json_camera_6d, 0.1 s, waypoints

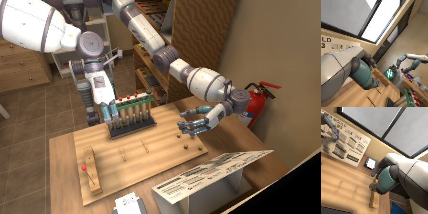R -191 27 673, -2 71 70, 30 68 -67, 24, tips 21 36 153, 34 80 155, 9 80 155. L 93 52 705, -94 11 33, 20 -59 78, 42, tips 22 -27 153, 30 -89 155, 6 -89 154. Base. Camera 807, 4 -71 -71
{"right": {"position": [-0.191, 0.027, 0.673], "rotation": [0.954, -0.195, 0.226, 0.298, 0.677, -0.673], "gripper": 0.024, "thumb": [0.021, 0.036, 0.153], "index": [0.034, 0.080, 0.155], "middle": [0.009, 0.080, 0.155]}, "left": {"position": [0.093, 0.052, 0.705], "rotation": [-0.284, -0.800, -0.529, 0.203, -0.590, 0.782], "gripper": 0.042, "thumb": [0.022, -0.027, 0.153], "index": [0.030, -0.089, 0.155], "middle": [0.006, -0.089, 0.154]}, "base": [0.000, 0.000, 0.000]}

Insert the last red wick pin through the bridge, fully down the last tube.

{"right": {"position": [-0.208, 0.056, 0.648], "rotation": [0.989, -0.080, 0.124, 0.145, 0.695, -0.704], "gripper": 0.025, "thumb": [0.021, 0.036, 0.153], "index": [0.034, 0.082, 0.155], "middle": [0.009, 0.080, 0.155]}, "left": {"position": [0.093, 0.052, 0.705], "rotation": [-0.289, -0.799, -0.527, 0.203, -0.589, 0.782], "gripper": 0.042, "thumb": [0.022, -0.026, 0.153], "index": [0.030, -0.089, 0.155], "middle": [0.006, -0.090, 0.155]}, "base": [0.000, 0.000, 0.001]}
